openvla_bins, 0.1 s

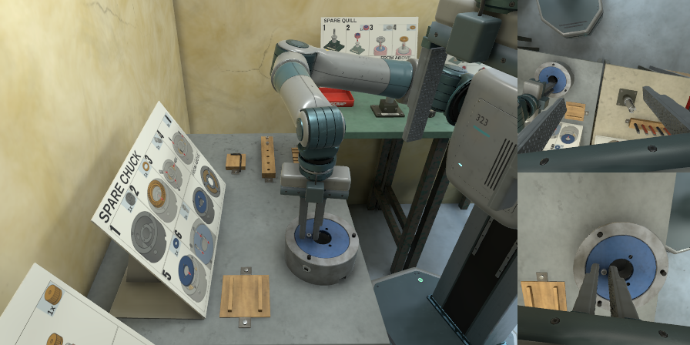R 109 129 781, 1 80 59, 99 7 -10, 17. L 223 -14 412, 0 80 59, 32 56 -76, 128. Base. Camera 648, 0 -80 -59

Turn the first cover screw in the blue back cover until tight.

128 128 128 128 144 141 33 128 128 128 128 128 128 255 128 128 128
